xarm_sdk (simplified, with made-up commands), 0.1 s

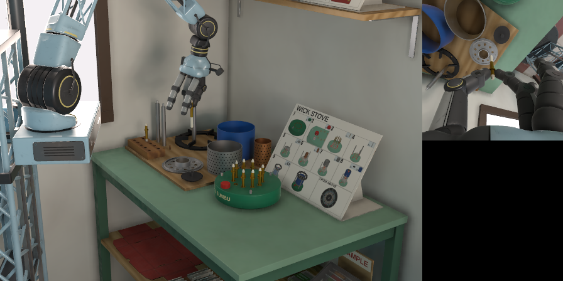R 482 398 1087, -14 4 -99, -57 -82 5, 5, tips 0 -16 175, 30 95 176, 0 13 177, -30 97 176. Base. Camera 386 -1726 1717, 7 94 -34, 100 -8 1
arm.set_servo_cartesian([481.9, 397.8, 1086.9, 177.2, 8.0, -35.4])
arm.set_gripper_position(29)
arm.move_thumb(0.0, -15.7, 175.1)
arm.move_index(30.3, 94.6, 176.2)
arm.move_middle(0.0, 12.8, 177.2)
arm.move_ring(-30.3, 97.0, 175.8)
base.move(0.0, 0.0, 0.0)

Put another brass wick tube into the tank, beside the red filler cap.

arm.set_servo_cartesian([511.5, 350.7, 1088.7, 177.2, 8.0, -37.4])
arm.set_gripper_position(0)
arm.move_thumb(0.0, -8.1, 172.1)
arm.move_index(30.3, 94.3, 176.4)
arm.move_middle(0.0, 1.0, 172.4)
arm.move_ring(-30.3, 96.6, 176.0)
